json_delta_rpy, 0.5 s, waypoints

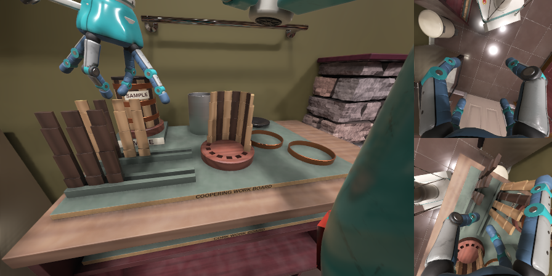R 448 -144 220, 20 15 -97, 56 -83 -1, 20, tips 0 -17 123, 97 0 108, 0 17 123, -96 0 108. L 314 359 281, 1 -1 -100, -89 -46 0, 102, tips 0 58 123, 58 0 123, 0 -58 123, -58 0 123. Base. Head -46 26. Camera 140 -66 254, 62 -65 -43, -72 -69 0

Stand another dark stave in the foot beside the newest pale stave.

{"right": {"position": {"x": 6.8, "y": 37.5, "z": -8.7}, "rotation": {"roll": -0.2, "pitch": -0.2, "yaw": 20.6}, "thumb": {"thumb_x": 0.0, "thumb_y": -0.1, "thumb_z": 0.0}, "index": {"index_x": -0.1, "index_y": 0.0, "index_z": 0.1}, "middle": {"middle_x": 0.0, "middle_y": 0.0, "middle_z": -0.2}, "ring": {"ring_x": 0.3, "ring_y": 0.0, "ring_z": 0.6}}, "left": {"position": {"x": -0.2, "y": -0.1, "z": 0.3}, "thumb": {"thumb_x": 0.0, "thumb_y": 0.1, "thumb_z": -0.2}, "index": {"index_x": 0.3, "index_y": 0.0, "index_z": 0.7}, "middle": {"middle_x": 0.0, "middle_y": -0.4, "middle_z": 0.7}, "ring": {"ring_x": -0.3, "ring_y": 0.0, "ring_z": 0.7}}}
